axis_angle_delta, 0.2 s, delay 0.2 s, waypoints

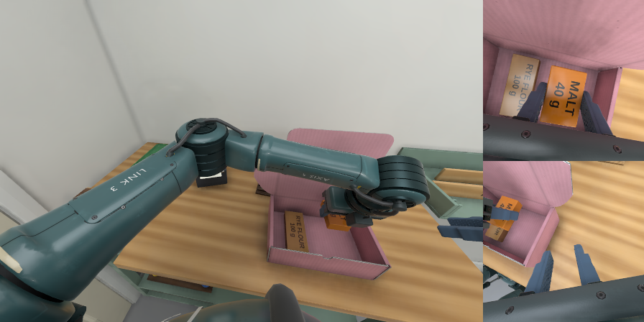R 378 -356 175, 49 37 -79, 60 -80 0, 33. L 415 -166 114, 40 1 -92, 5 -100 1, 49. Base. Camera 114 18 473, 79 16 -60, 20 -98 0

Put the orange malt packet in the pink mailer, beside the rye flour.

right position: 0.0 0.0 0.0
left position: 0.0 0.0 -7.0; rotation: 0.18 -0.32 0.93 0.6; gripper: 4.6
base: 0.0 0.0 0.0
